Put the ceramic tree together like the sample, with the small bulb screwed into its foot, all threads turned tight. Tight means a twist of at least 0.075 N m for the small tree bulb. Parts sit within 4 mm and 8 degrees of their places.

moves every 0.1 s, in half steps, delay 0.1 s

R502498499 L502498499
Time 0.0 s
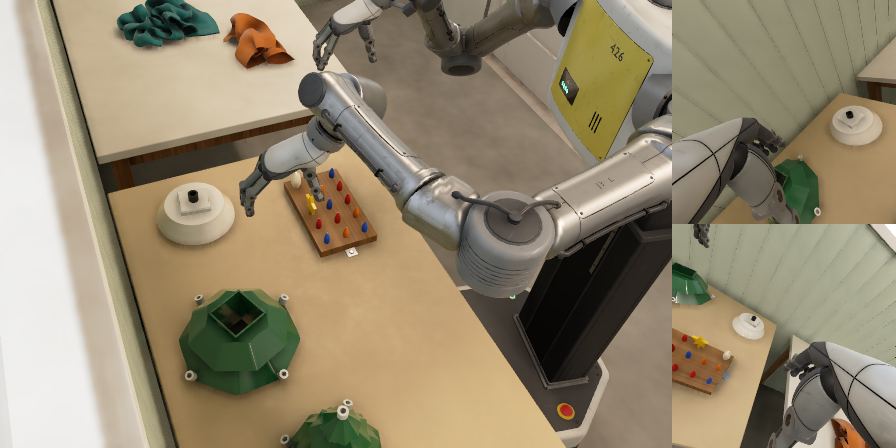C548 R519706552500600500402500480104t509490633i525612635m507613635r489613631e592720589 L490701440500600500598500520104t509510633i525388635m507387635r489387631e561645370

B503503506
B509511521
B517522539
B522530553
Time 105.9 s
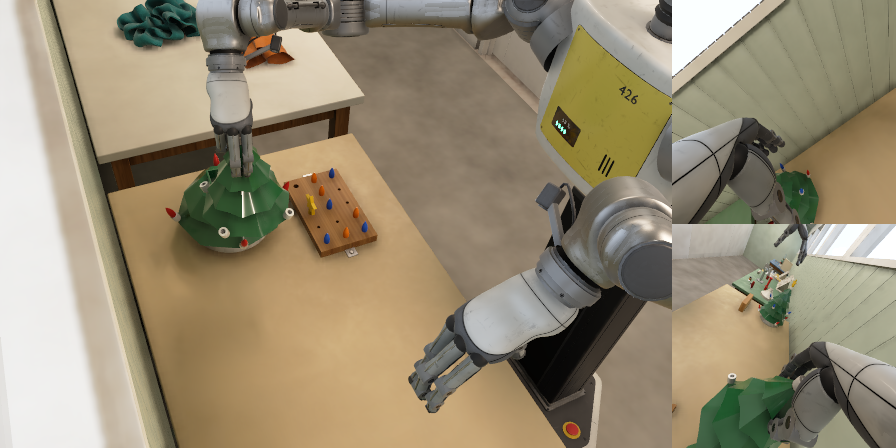C548 R467691459498600495513496401049t513518634i526585635m507583635r488547560e518669549 L547656336500600500591500541104t509510633i525388635m506387635r489387631e647619306

R460502591t501531492
R467508578500504500500t501531492
R477506558t501531492
R486506538t501531492
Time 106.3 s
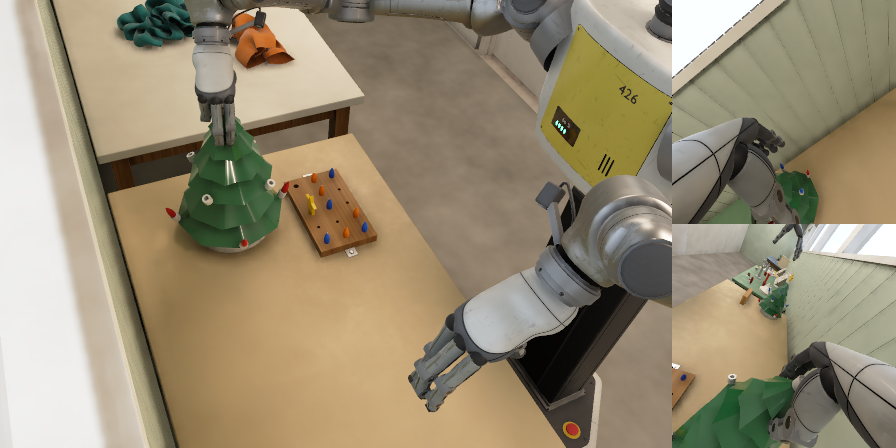C548 R459693477498600495510496401049t513518634i526585635m507583635r488547560e521667556 L547656336500600500591500541104t509510633i525388635m506387635r489387631e647619306

R495500519502502501500t501531492
Rt501531492
Rt501531492
Rt501531493
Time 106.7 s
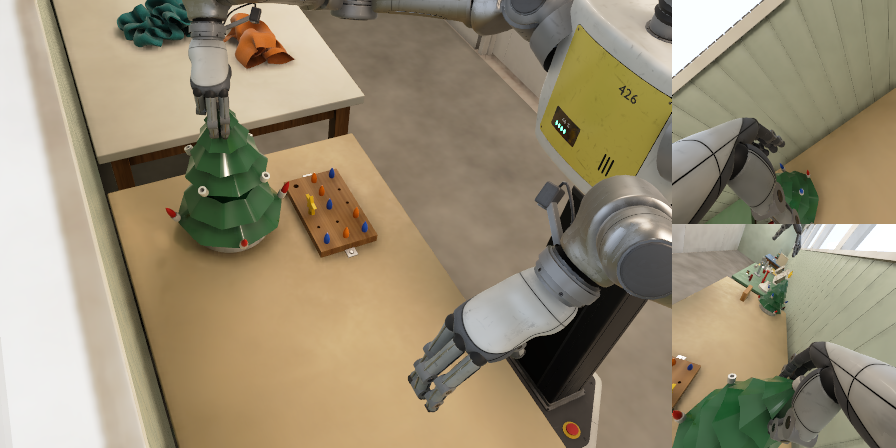C548 R457694481498600496509496400049t513518634i526585635m507583635r488547560e521667557 L547656336500600500591500541104t509510633i525388635m506387635r489387631e647619306

Rt501531493
Rt501531492
Rt501531492
R505494497t501531492
Rt501531493
Rt501531493
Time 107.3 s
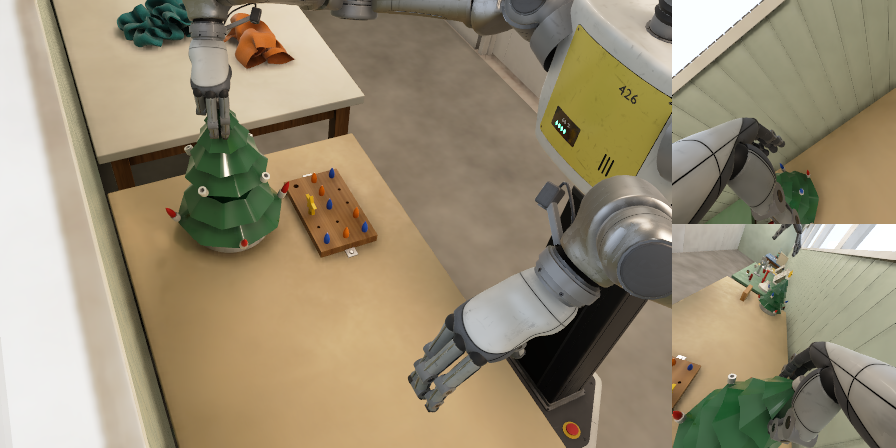C548 R457694481498600496509496400049t513518634i526585635m507583635r488547560e521667557 L547656336500600500591500541104t509510633i525388635m506387635r489387631e647619306

Rt501531493
Rt501531492
Rt501531492
R504500501t501531492
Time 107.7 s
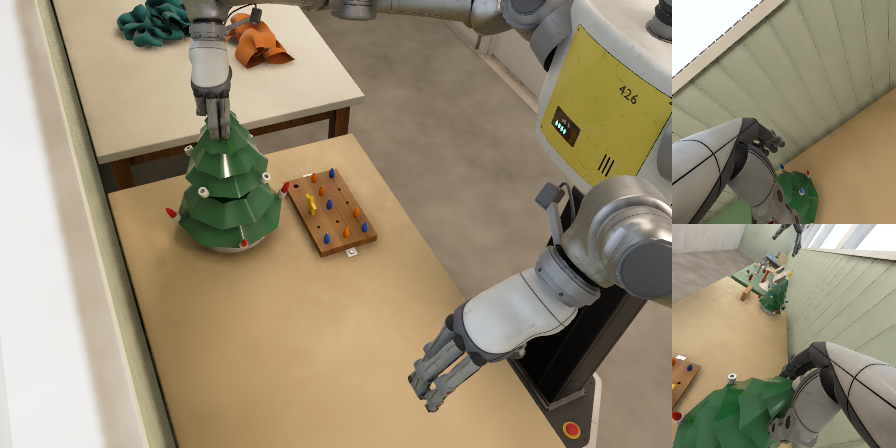C548 R457694481498600496509496400049t513518634i526584635m507583635r488547560e521667557 L547656336500600500591500541104t509510633i525388635m506387635r489387631e647619306

R504506501t501531493m499485496
R504512501498502501500t500531493
R504514501t500531493
R504514501498500501500t500531493
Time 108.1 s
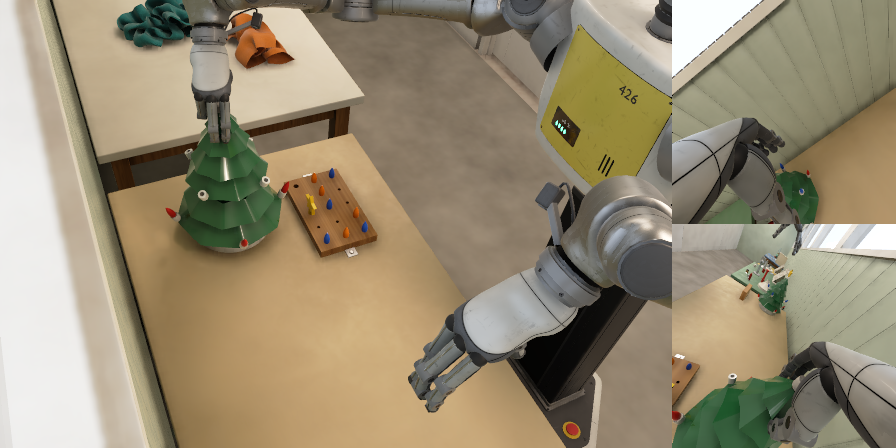C548 R458698481497600495508495400049t513518634i526585635m507583635r488547560e523669557 L547656336500600500591500541104t509510633i525388635m506387635r489387631e647619306

R504510501t500531492
R504510501t500531492
R504510501t500531492
R502508499t500531493
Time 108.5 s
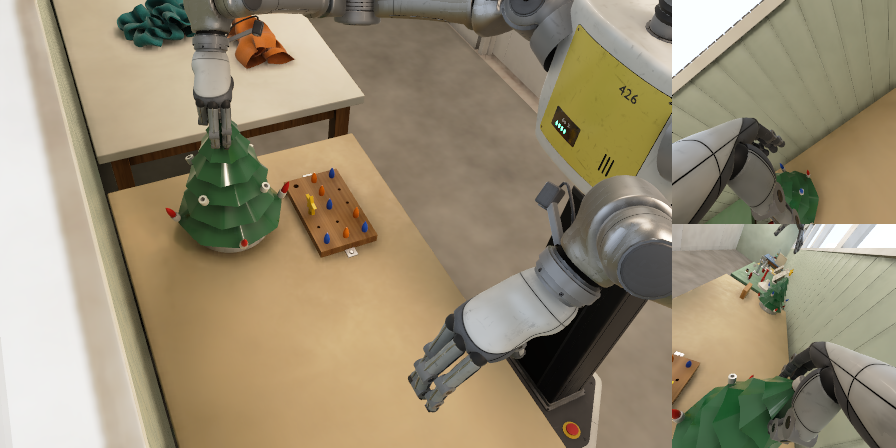C548 R458701481497600494508495400049t513518634i526585635m507583635r488547560e523671558 L547656336500600500591500541104t509510633i525388635m506387635r489387631e647619306

R502504499t500531493
Rt500531493
R504496501t500531493
Rt500531493
Rt500531492
Rt500531492
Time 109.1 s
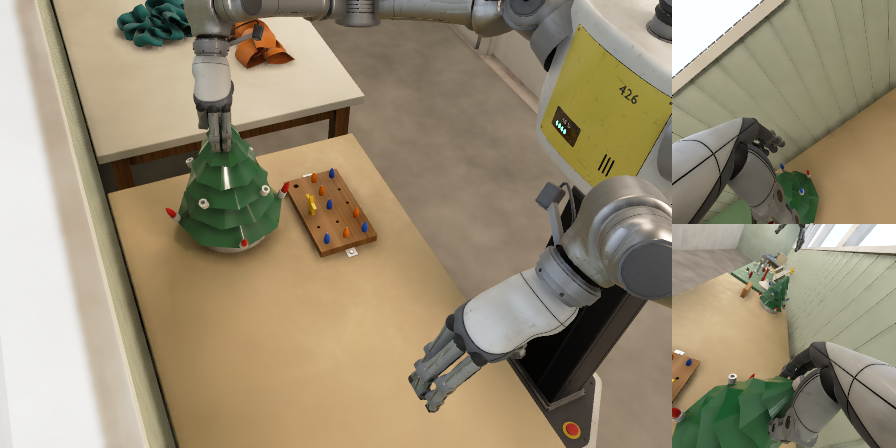C548 R458702481497600494508495400049t513518634i526584635m507583635r488547560e523672557 L547656336500600500591500541104t509510633i525388635m506387635r489387631e647619306

R504500501t500525495i498486498m500488497
R504500501500502500500t500510499i499495500m500495499
R502498501500504500500t500499500i500501500m500501500
hold
Rt500499500m500501500
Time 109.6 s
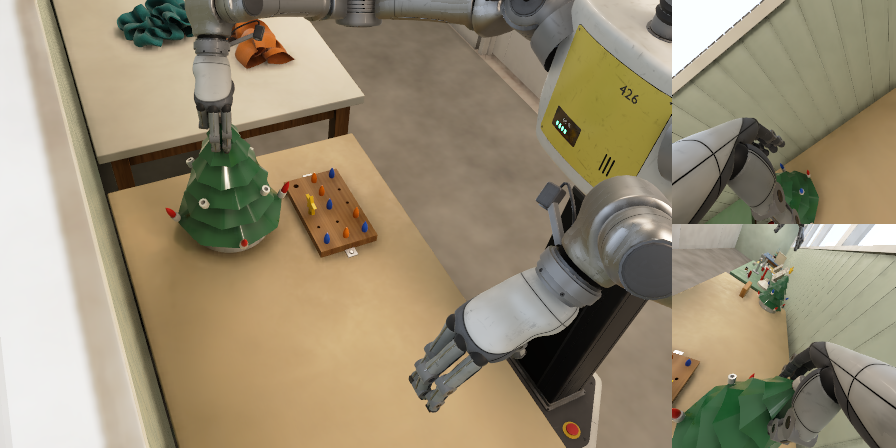C548 R458702481497600495507495400052t513517634i526586636m507584636r488547560e524672558 L547656336500600500591500541104t509510633i525388635m506387635r489387631e647619306

Ri500501500m500501500
Rt500498500i500502500m500502500
R504496501t499494500i500506500m500507500r500499503
R504492501t499491500i500508500m500508500r500499505
R502484501t499494500i500505500r500499506
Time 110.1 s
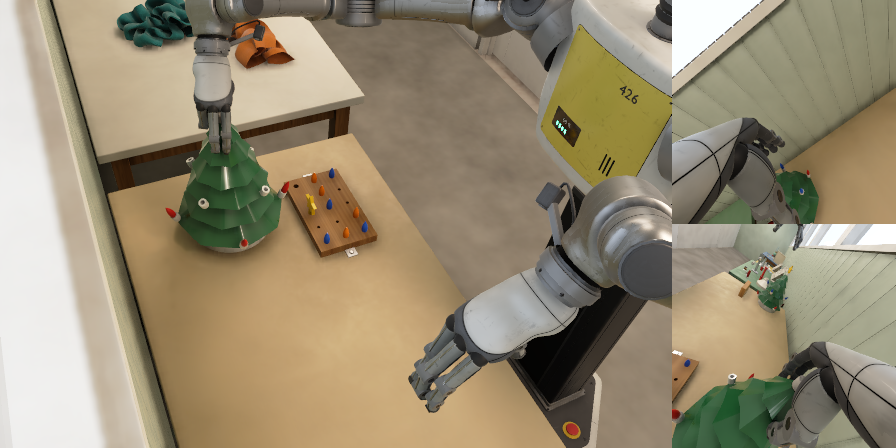C548 R458702481497600494507495400064t512511634i526592636m507590636r489546563e524672558 L547656336500600500591500541104t509510633i525388635m506387635r489387631e647619306

R502474501t500498500i499501500r500499506
R502464501r501499505
R504458501r501498504
R504468501r501498503
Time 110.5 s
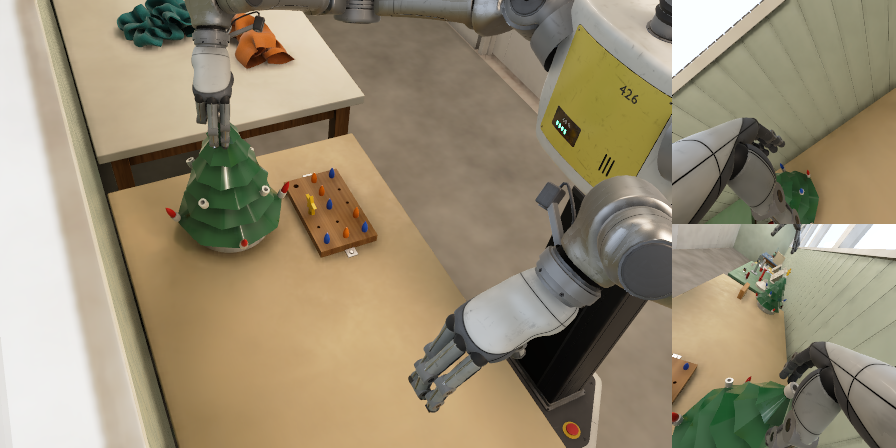C548 R458696481497600494507495400069t512509634i525593636m507593636r489545569e523669558 L547656336500600500591500541104t509510633i525388635m506387635r489387631e647619306

R502486501r500499502
hold
hold
hold
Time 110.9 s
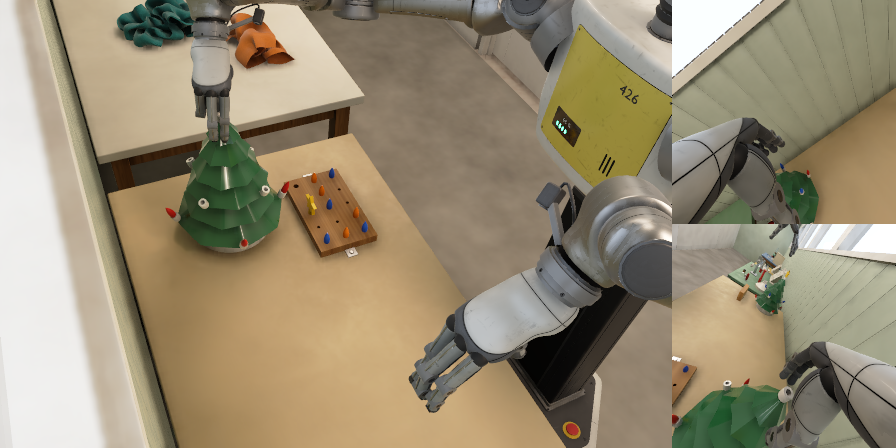C548 R458694481497600494507495400068t512509634i525593636m507593636r489543571e522668558 L547656336500600500591500541104t509510633i525388635m506387635r489387631e647619306

hold
R504488501t501504500i500498500m500497500
R504476501t501507500i500494500m500493500
R509454498500498500500t502510500i500491500m500490500
R520440495500496500500t502511501i500489500m500489500
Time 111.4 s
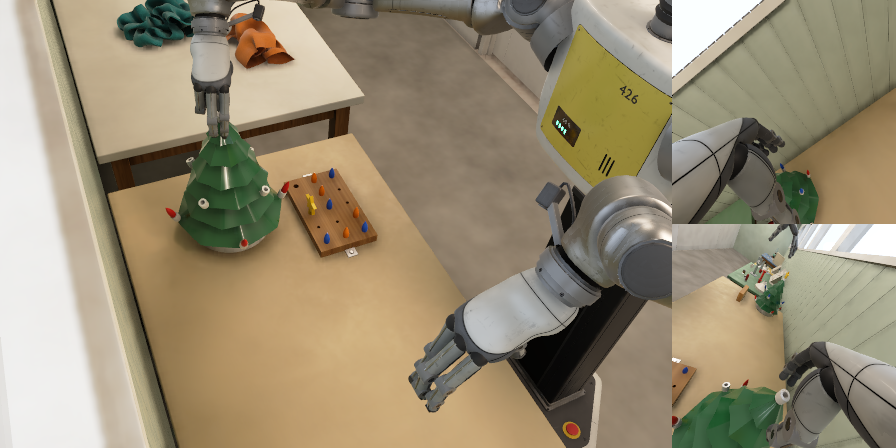C548 R458690481497600494507495400057t513515634i525588636m507587636r489543571e522666558 L547656336500600500591500541104t509510633i525388635m506387635r489387631e647619306

R546442489500490500500t502510501i500489500m500489500
R571460481502486501500t502509500i500489500m500489500
R587498477502482499500t501503500i500494500m500494500
R591534476502480499500t501504500i500495500m500496500
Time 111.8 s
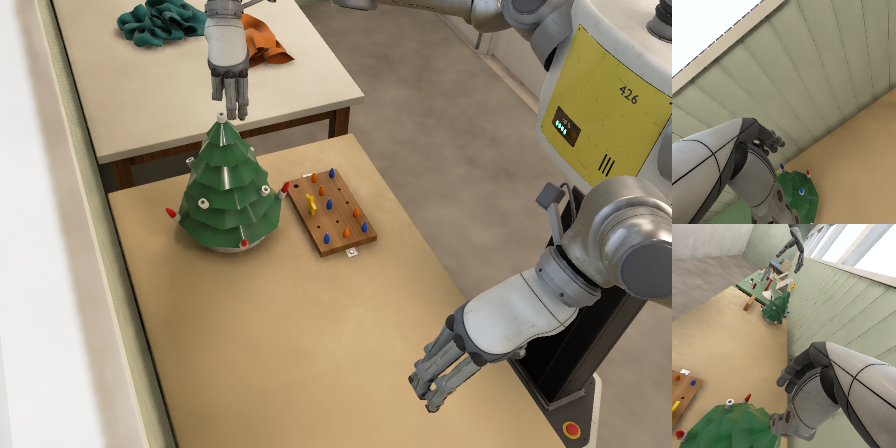C548 R471682477497600495516496401033t514526634i525575636m507574636r489543571e523664561 L547656336500600500591500541104t509510633i525388635m506387635r489387631e647619306

R587562477502478499500t500503499i500498499m500498499
R580576479501478498500t501513497i500493498m500493498r500500498
R573584480501480498500t500502500i500499500m500500499r499500500
R567588482502480499500t500506499i500497500m500497499r500500499
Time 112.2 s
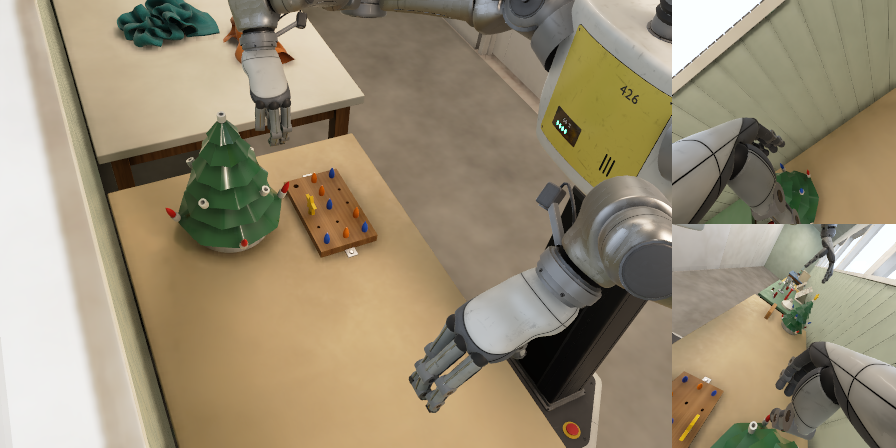C548 R487697472498600496531497405020t516534633i525570634m507569634r489544570e528672564 L547656336500600500591500541104t509510633i525388635m506387635r489387631e647619306

R562592483502480499500t499495501i500503501m500503501r500500501
R558596484501480498500m500502501
R553598487502480499500
R549598488502480499500
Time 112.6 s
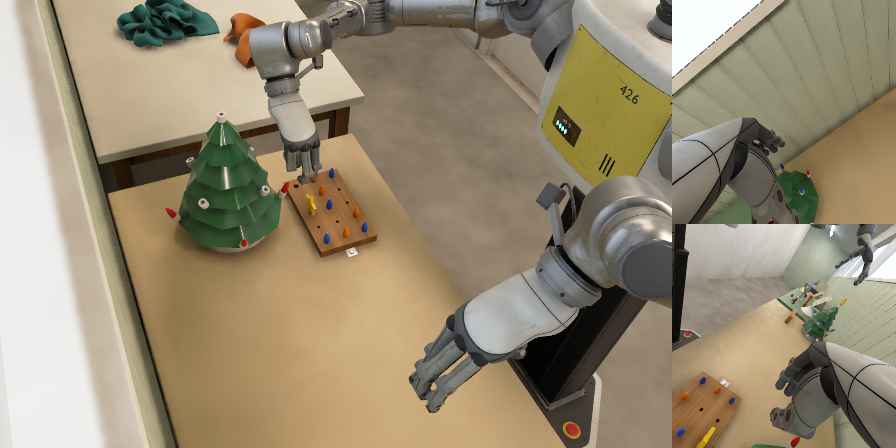C548 R499717469499600498544499410027t515529634i525572635m507572635r489544571e532682563 L547656336500600500591500541104t509510633i525388635m506387635r489387631e647619306

R544598489502480499500
R542600490502480501500
R536596491502480501500
R531590494502482501500
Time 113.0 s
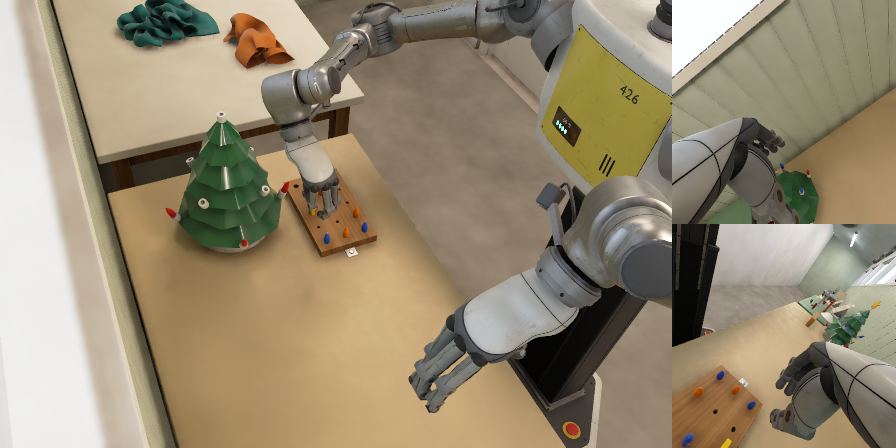C548 R507738467500600499557500418028t515529634i525573635m507572635r489544571e536692559 L547656336500600500591500541104t509510633i525388635m506387635r489387631e647619306

R522566495500488500500
R513542497500492500500
R506518500
R504506501
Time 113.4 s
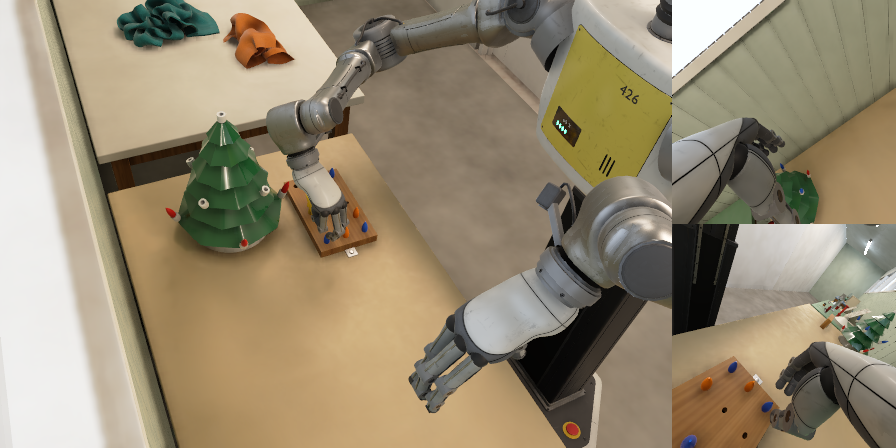C548 R510749466500600500562500422028t515529634i525573635m507572635r489544571e538697557 L547656336500600500591500541104t509510633i525388635m506387635r489387631e647619306

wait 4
R499498502
hold
hold
hold
R501510502t500503500i500497500m500497500
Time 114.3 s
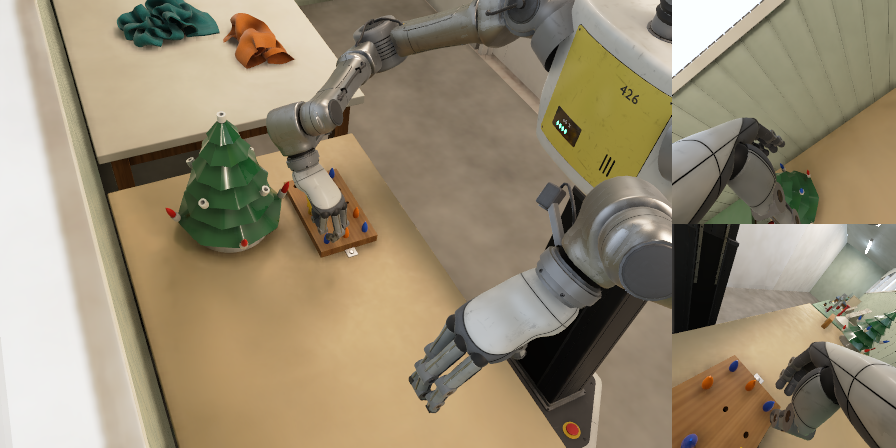C548 R510749466500600500562500422028t515529634i525573635m507572635r489544571e538697557 L547656336500600500591500541104t509510633i525388635m506387635r489387631e647619306

R501522502500498500500t501504500i500495500m500495500
R503532503
R501532502t501503500i500495500m500495500
R501526502t500503500i500495500m500495500
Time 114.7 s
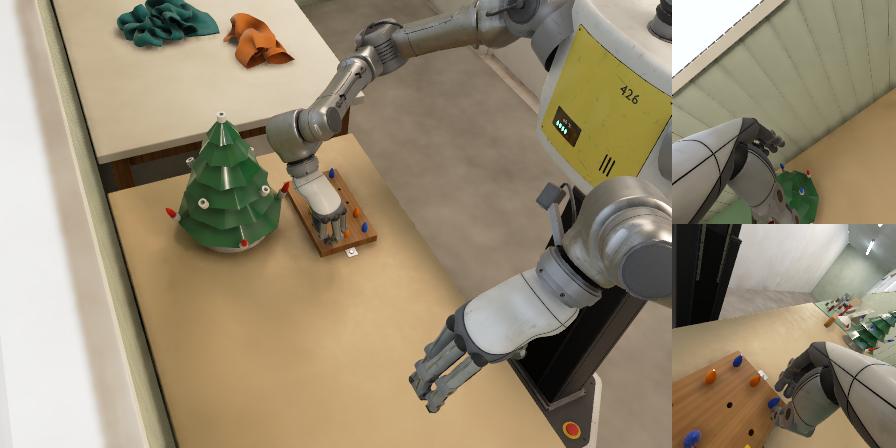C548 R510755466500600500563500422019t516533634i525568635m507567635r489544571e539699556 L547656336500600500591500541104t509510633i525388635m506387635r489387631e647619306

R502516501i500495500m500495500
Rt500503501i500495500m500495500
Rt500503501i500495500m500495500
Rt501504500i500495500m500495500
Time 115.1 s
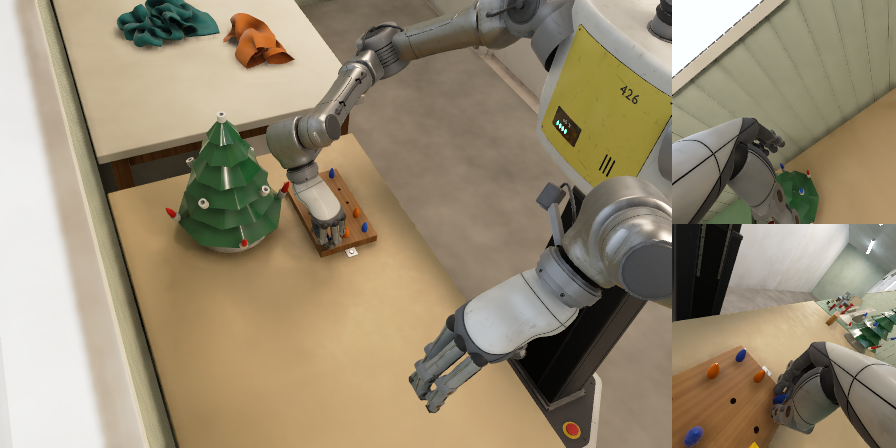C548 R510757466500600500563500422009t516536635i525562636m507561635r489544571e539700556 L547656336500600500591500541104t509510633i525388635m506387635r489387631e647619306

Rt501506500i500494500m500495500
Rt500503499i500498499m500499499
Rt501507498i499497498m500498498r500500499
R501492502t501510496i498495497m499497497r500500497
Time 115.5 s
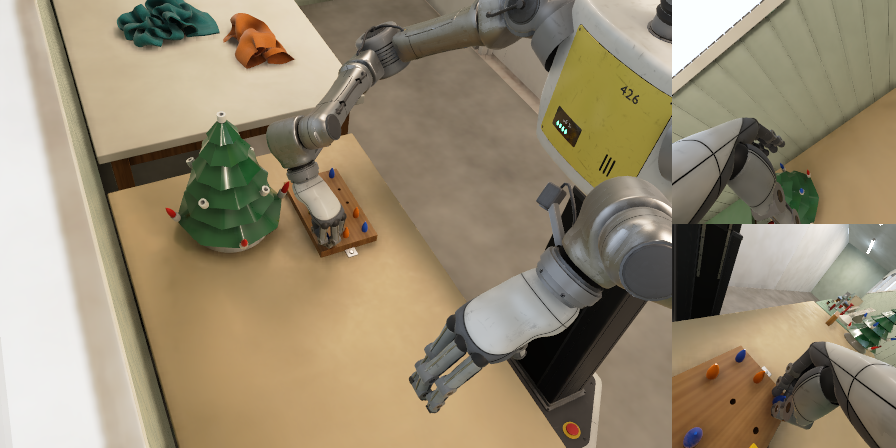C548 R510757466500600500563500422006t516537635i526560636m507559635r489544571e539700556 L547656336500600500591500541104t509510633i525388635m506387635r489387631e647619306

R499482502t501510497
R498460501501500504500t501509497r500500497
R494440500502502507500t501509498i499494498m500497500r500500497
R484422500507502514500t500509498r500500497
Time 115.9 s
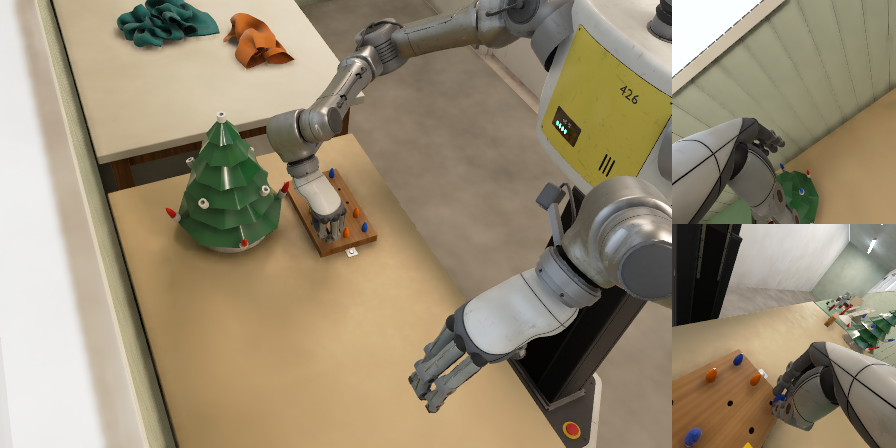C548 R509750466498600501563502422005t517538634i526560636m506558634r489544567e538697557 L547656336500600500591500541104t509510633i525388635m506387635r489387631e647619306

R473414501510502519500t500506498i499495498m500499500r500500497
R462410503510504523500t500506498r500501497
R454414502510504525500t500506498m500499499
R447418505510504525500t500507498
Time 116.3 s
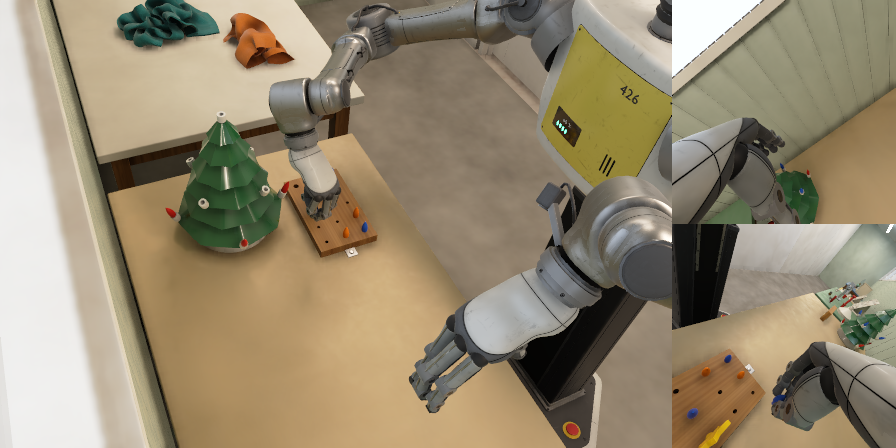C548 R501732467482598508559518421005t516538634i526560635m506558635r489544563e531687558 L547656336500600500591500541104t509510633i525388635m506387635r489387631e647619306

R441424505510504525500
R436438506510504523500t500507499i499495499r500501499
R438456509509504521500t500507499
R452476508506502516500t500507498r500501500
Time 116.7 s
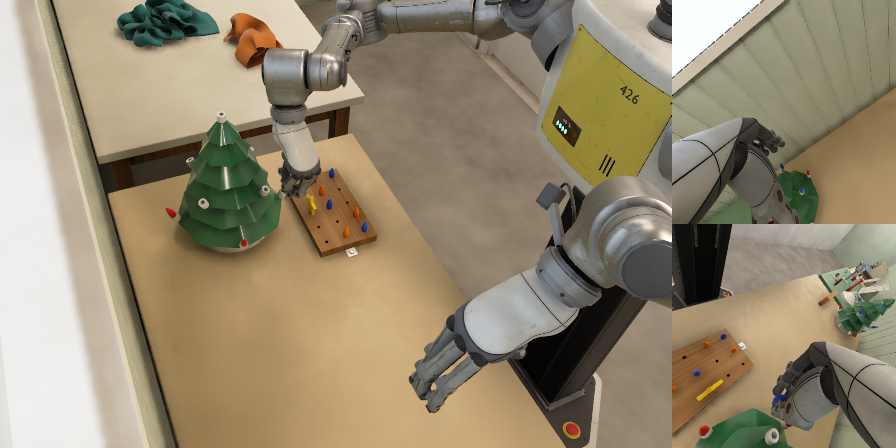C548 R487719468466593516553533421005t516538635i526561636m506558635r489545563e525679555 L547656336500600500591500541104t509510633i525388635m506387635r489387631e647619306

R471492507505502512500t500507498
R486498505t500507498i499494498
Rt500507498
Rt500507498
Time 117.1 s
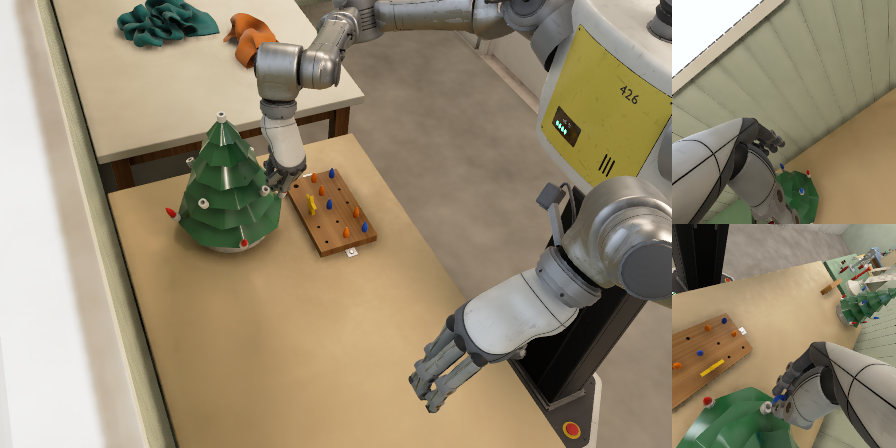C548 R482718469462591518550537422005t516538635i526560636m506558635r489546563e524678554 L547656336500600500591500541104t509510633i525388635m506387635r489387631e647619306

Rt500507498
Rt500507498
Rt499507498
R501502502t499506498
R499506502499500498500t499506498
R498512501497500495500t499506498m500499500
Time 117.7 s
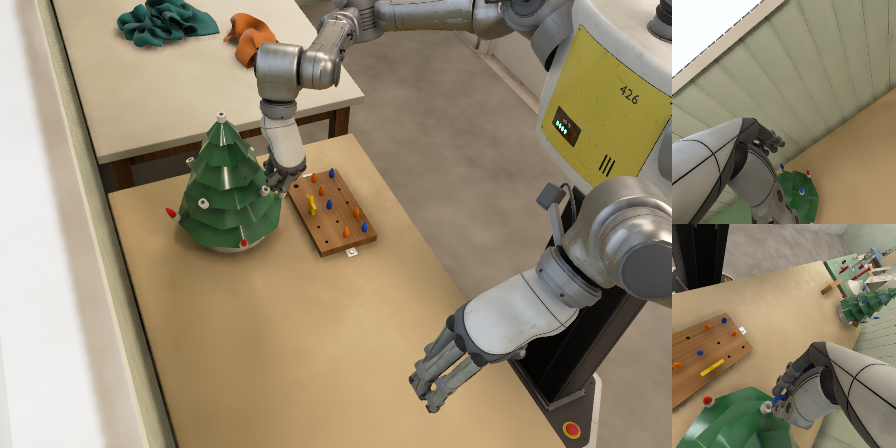C548 R482718469462591518550536422005t516538635i526560636m506558635r489546563e524678554 L547656336500600500591500541104t509510633i525388635m506387635r489387631e647619306

R493516502499500496500t499507498
R493518504499500498500t499507498
R493518504t499507498
R495516505t499507498
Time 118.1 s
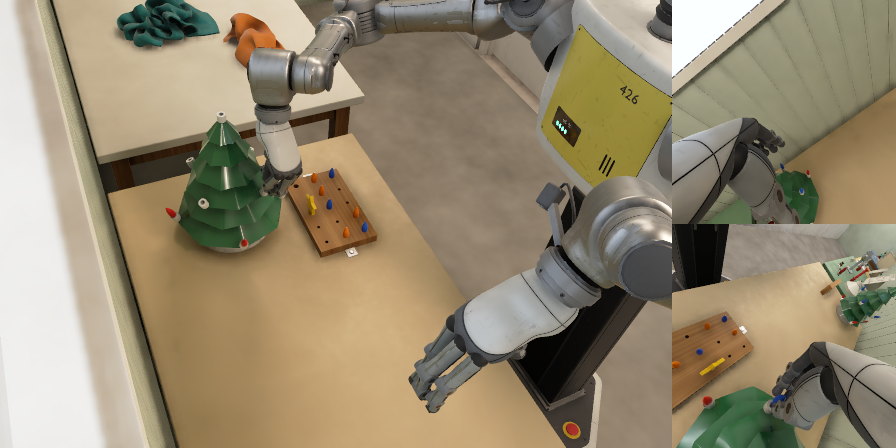C548 R481722470464592517551534421005t516538635i526560636m506558635r489546563e525680554 L547656336500600500591500541104t509510633i525388635m506387635r489387631e647619306

R497512503t499507498
R499506502t499506498
Rt499506498
Rt499506498
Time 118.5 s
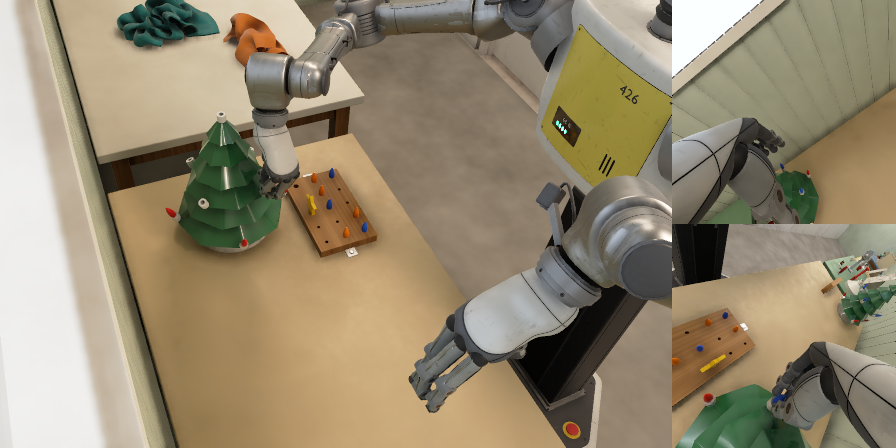C548 R480724470464592517551534421005t516538634i526560636m506558635r489546563e525680554 L547656336500600500591500541104t509510633i525388635m506387635r489387631e647619306

Rt499507498
Rt499507498
Rt500503499i499497499
R502498501500502500500t500499500i500499500m500499500
Ri500501500m500501500
Ri500501500
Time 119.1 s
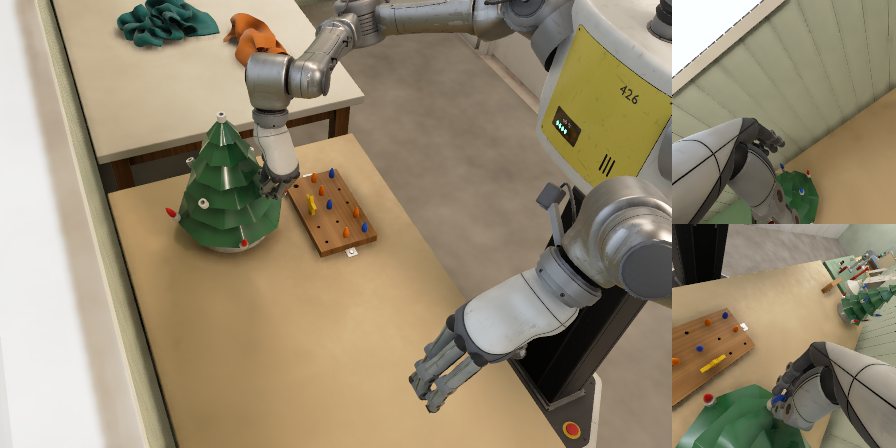C548 R480724470464592517551534421006t516537634i526560636m506558635r489546563e525680554 L547656336500600500591500541104t509510633i525388635m506387635r489387631e647619306

Rt500499500i500502500m500502500
Rm500502500
R504494501t499495500i500505500m500506500
R506488500t499493500i500509500m500510500r500499504
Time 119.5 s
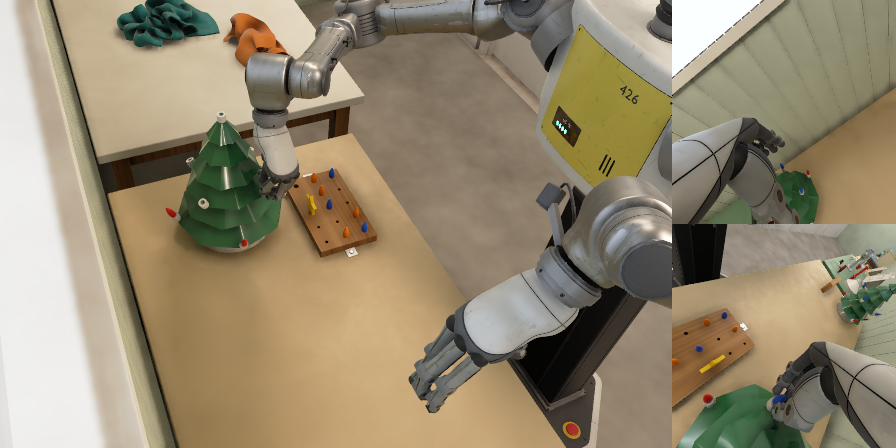C548 R480724470465592517551534421010t516536635i526562636m506560635r489546563e525680554 L547656336500600500591500541104t509510633i525388635m506387635r489387631e647619306

R516476500499500498500t499492499i499510499m500511500r500499505
R534464505497498495500t499495499m500508500r500499506
R551474517496492491500t500499500r500499505
R567502536496484484500i500501500
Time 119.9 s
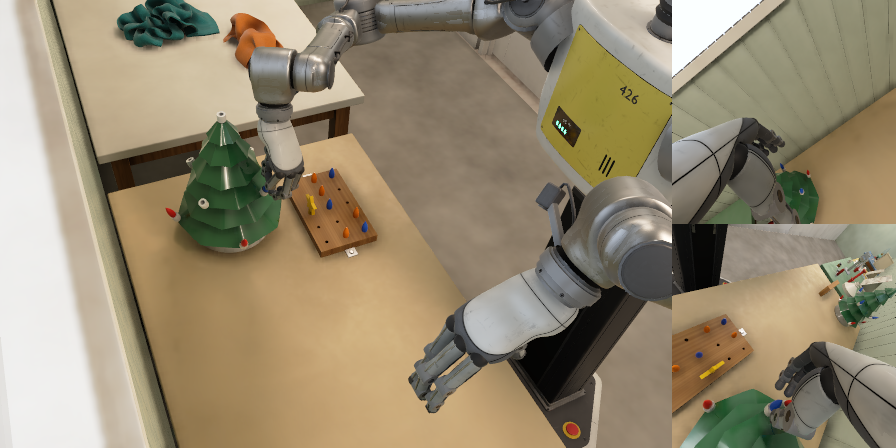C548 R485719470466593516552532421028t515528634i525572635m507572635r489545569e526678557 L547656336500600500591500541104t509510633i525388635m506387635r489387631e647619306

R571532552493480478500
R569554559492480475500
R561568559494480474500
R556578556494478474500
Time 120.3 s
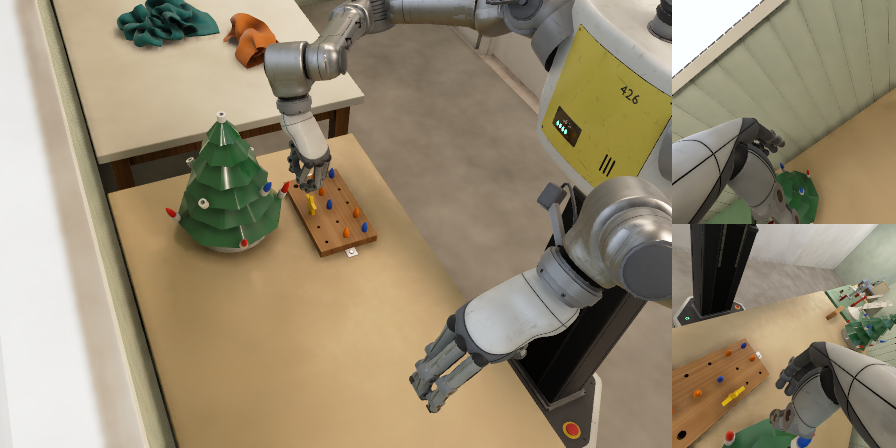C548 R499727480479597507567520428028t515529634i525573635m507573635r489544571e535679568 L547656336500600500591500541104t509510633i525388635m506387635r489387631e647619306

R549582550494478476500
R543582542493480478500e529536508
R531568531495484480500
R520548520497490487500
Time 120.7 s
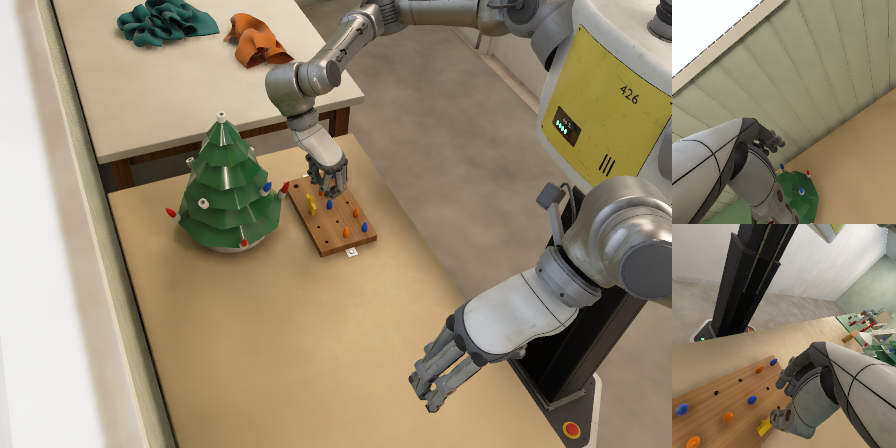C548 R510744489495600501579504439028t515529634i525573635m507573635r489544571e541685571 L547656336500600500591500541104t509510633i525388635m506387635r489387631e647619306

R510526511500496494500
R505510503501498498500
hold
hold
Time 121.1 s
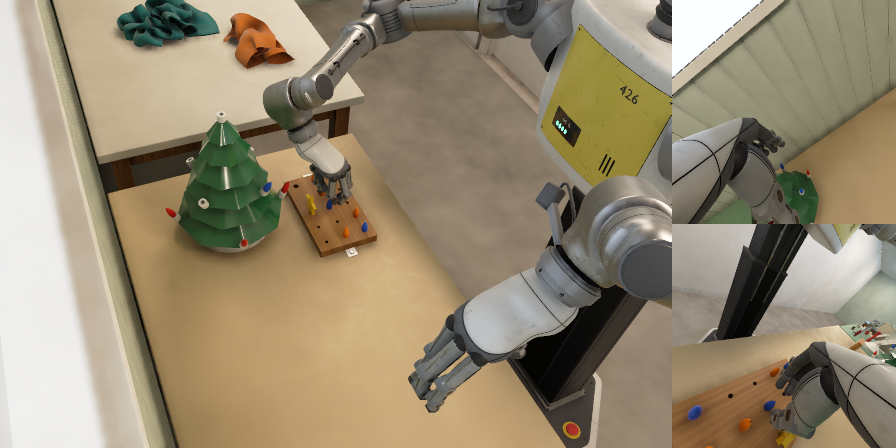C548 R511749491500600500581500442028t515529634i525573635m507573635r489544571e542687570 L547656336500600500591500541104t509510633i525388635m506387635r489387631e647619306

hold
R501508502t501504500i500497500m500497500
R501520502t501505500i500496500m500495500
R502530501500502500500t501505500i500496500
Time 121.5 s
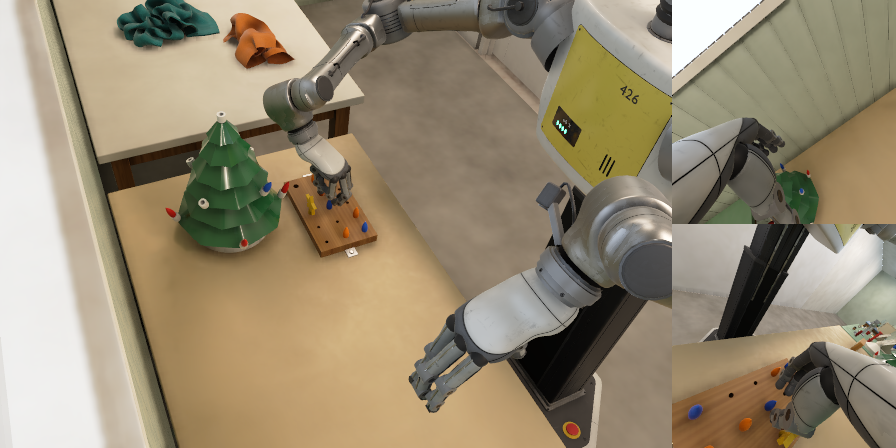C548 R511751491500600500581500442023t515532634i526571635m507570635r489544571e542687570 L547656336500600500591500541104t509510633i525388635m506387635r489387631e647619306

R502532501t501505500i500496500m500495500
R504526501t501504500i500496500m500495500
R502516501t501504500i500496500m500495500
R502506501t501504500i500495500m500495500
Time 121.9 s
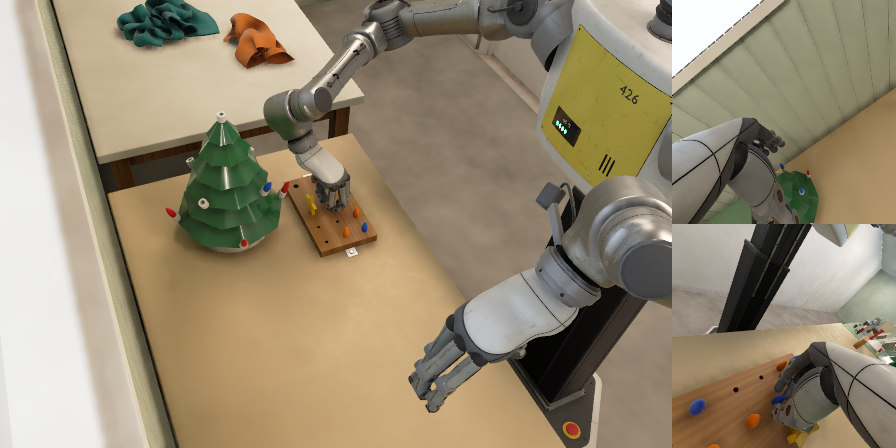C548 R512757491500600500581500441012t516537634i526566635m506564635r489544571e543690569 L547656336500600500591500541104t509510633i525388635m506387635r489387631e647619306

Rt501504500i500495500m500495500
Rt501504500i500495500m500495500
Rt500499500i500499500m500497500
Rt500505498i499498499m500499499
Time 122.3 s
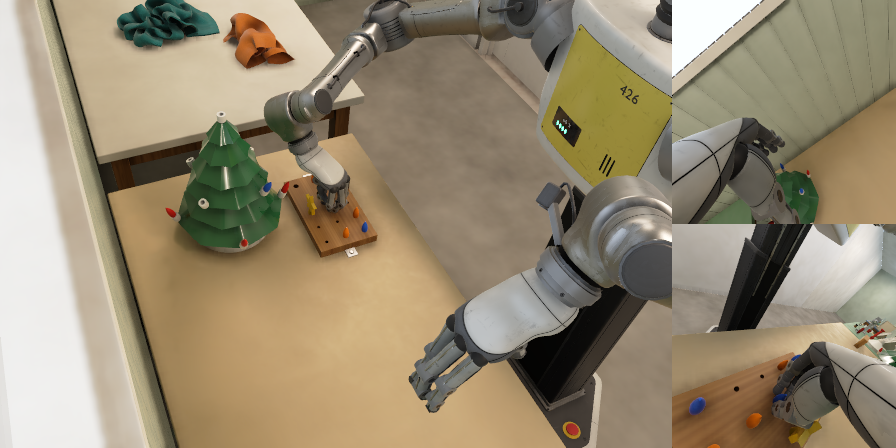C548 R512757491500600500581500441007t516538635i526562636m507560636r489544571e543690569 L547656336500600500591500541104t509510633i525388635m506387635r489387631e647619306

Rt501510497i499497499m500497498r500500497
R502492501t501508498i499498499m500499499
R499480502t500506498i500497499m500498499r500500497
R497458503498500501500t500505499r500500497
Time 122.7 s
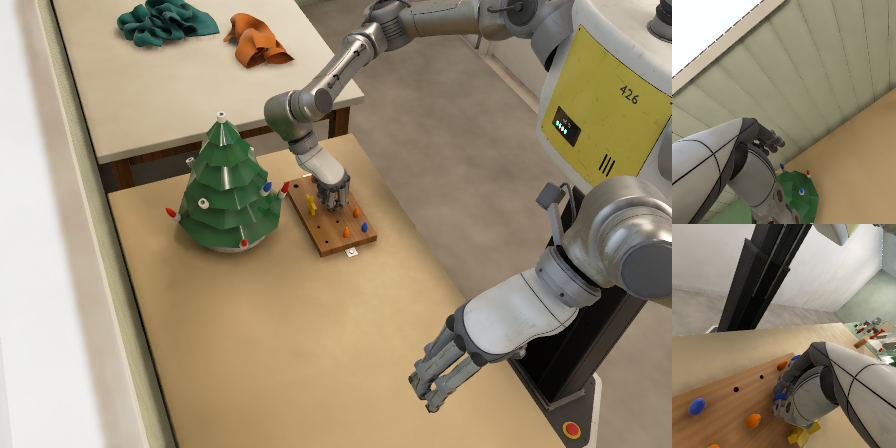C548 R511755491500600500581500441005t517540634i525563636m507560636r489544568e543690569 L547656336500600500591500541104t509510633i525388635m506387635r489387631e647619306

R490438506495500503500t500505499r500500497
R478424515489502503500t500505499r500500497
R461418523484502506500t500506498i499496499m500497498r500501497
R447418530480504507500t500507497m500496498
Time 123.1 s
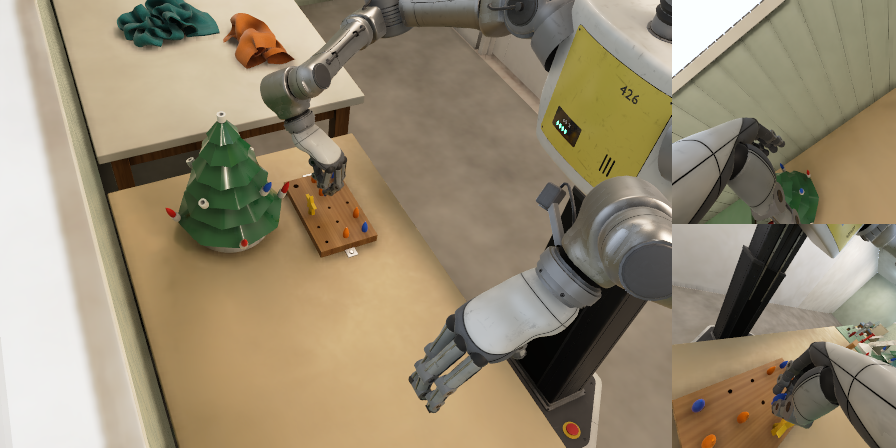C548 R506741494496600493580498440005t517540634i526562636m507560635r489544564e542682574 L547656336500600500591500541104t509510633i525388635m506387635r489387631e647619306

R438422531479504509500t501508497i499495498r500501498
R431428534479504509500t501508497r500501498
R426434537479502509500t500508498r500501498
R423442536479504509500t500508498i499496499r500501498
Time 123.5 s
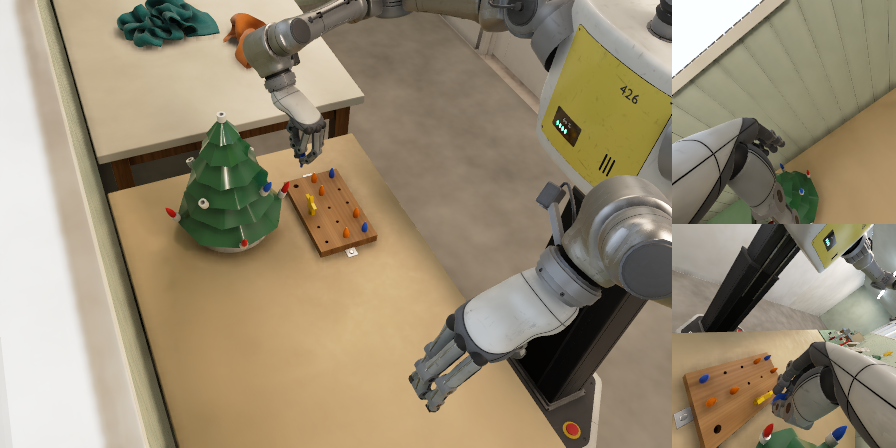C548 R492725500490597478579494439005t517540634i526562635m507560635r489546562e542675577 L547656336500600500591500541104t509510633i525388635m506387635r489387631e647619306

R419448533481504510500
R419462526481504508500
R424476522483502508500
R444492510488502507500
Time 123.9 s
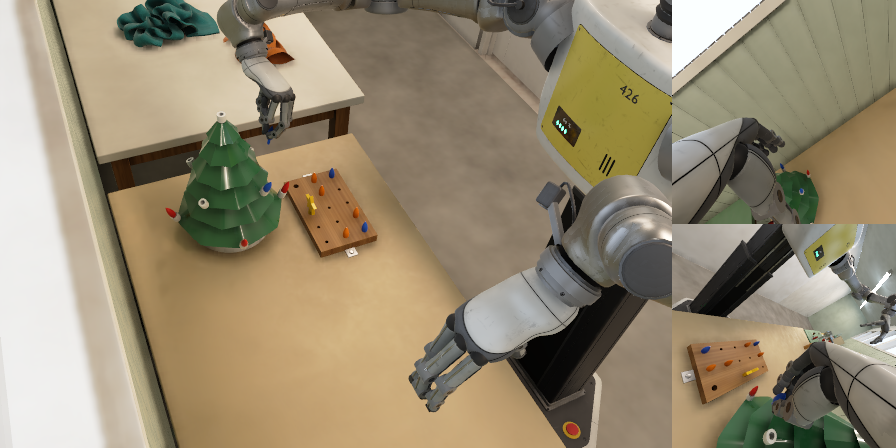C548 R474717505484592464578489438005t517540634i526562636m507560635r489546561e538674574 L547656336500600500591500541104t509510633i525388635m506387635r489387631e647619306

R466500504493502504500
R487504501
Rt500505499i499497499m500498499
Rr500500501
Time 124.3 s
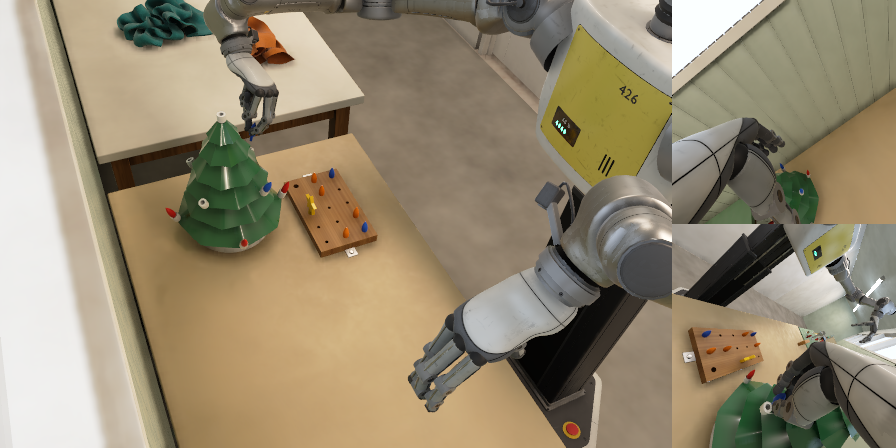C548 R469718506482591461577489438005t517540634i526562636m507560635r489546561e536675571 L547656336500600500591500541104t509510633i525388635m506387635r489387631e647619306

Rt500505498
R502498499t500506498r500499502
hold
hold
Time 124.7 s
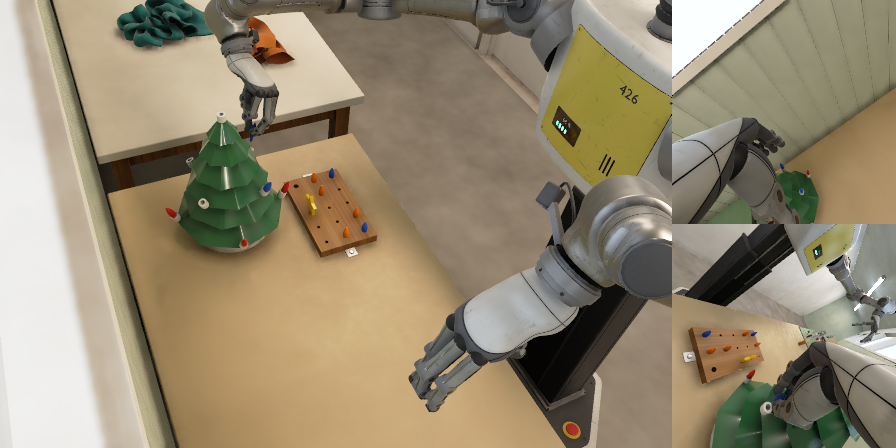C548 R469718505482591462577489438005t517540634i526562636m507560635r489545563e536675571 L547656336500600500591500541104t509510633i525388635m506387635r489387631e647619306

R502498499
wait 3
R501502496
R500508494502500499500
R500514494
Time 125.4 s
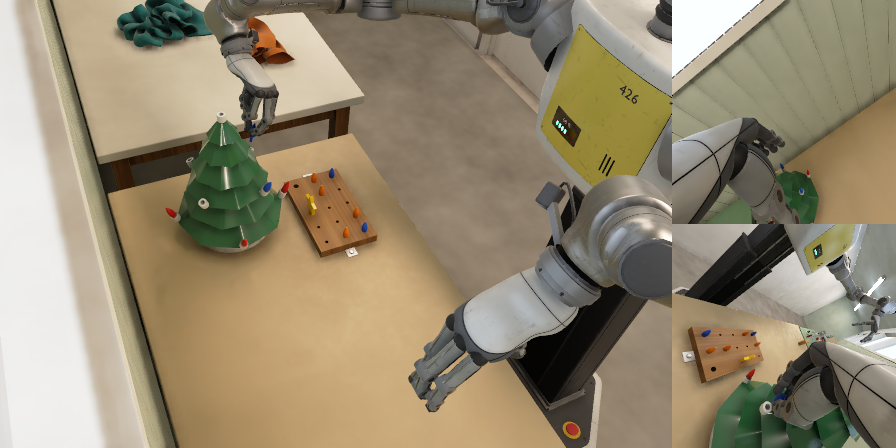C548 R469718505482591462577489438005t517540634i526562636m507560635r489545563e535676570 L547656336500600500591500541104t509510633i525388635m506387635r489387631e647619306

R498516491502500499500
R498518491
R498516491
R500512494500500500500
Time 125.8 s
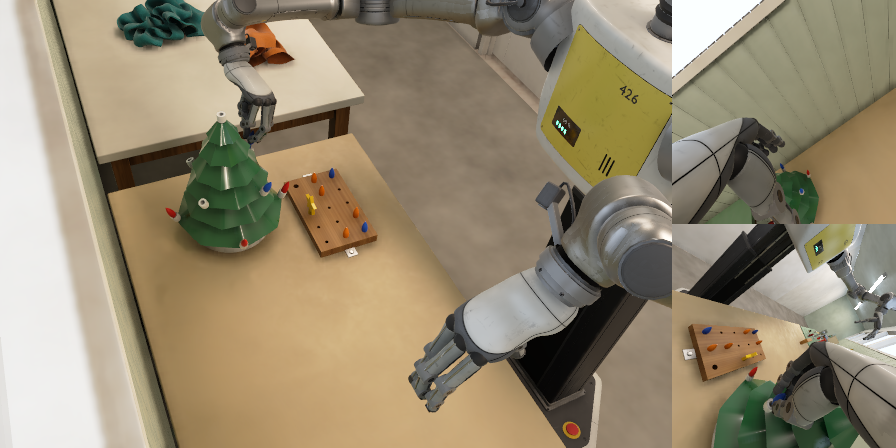C548 R468722503484591463577489438005t517540634i526562636m507560635r489545563e534678568 L547656336500600500591500541104t509510633i525388635m506387635r489387631e647619306

R501508496
hold
hold
hold
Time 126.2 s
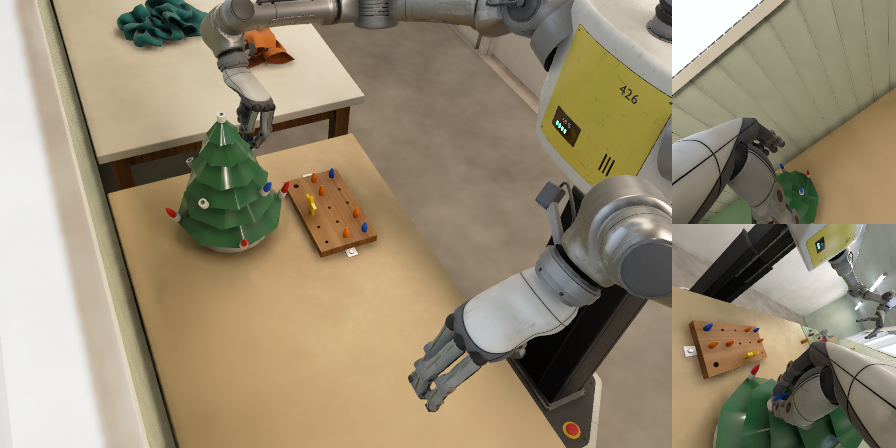C548 R468724503484592463577489438005t517540634i526562636m507560635r489545563e534678567 L547656336500600500591500541104t509510633i525388635m506387635r489387631e647619306

hold
Rt500504499
R502498499501502498500t500501500i500499500m500499500
Rt500499500i500501500m500501500
